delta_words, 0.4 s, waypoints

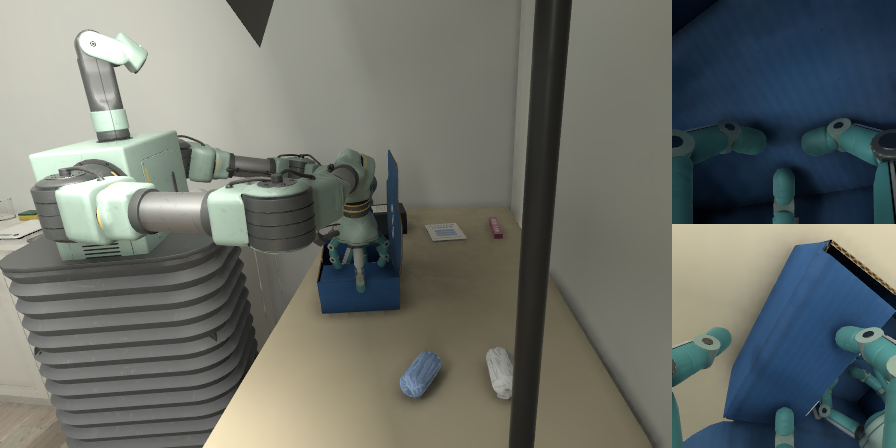R 20 400 850, 1 98 19, 5 -19 98, 96, tips 0 -56 146, 49 27 147, -48 28 147. L 40 488 988, 2 98 -17, -2 17 98, 32, tips 0 24 131, 21 -12 133, -21 -12 133. Base. Camera 1273, -3 32 95, 100 9 0

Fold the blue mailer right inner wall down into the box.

R right 1 down 25 away 9 tipnear 11 close 1t500500500i500501500m500499500 L left 4 down 22 away 3 tipnear 2 tipleft 1 open 14t500521511i500500500m500500500 B500500500
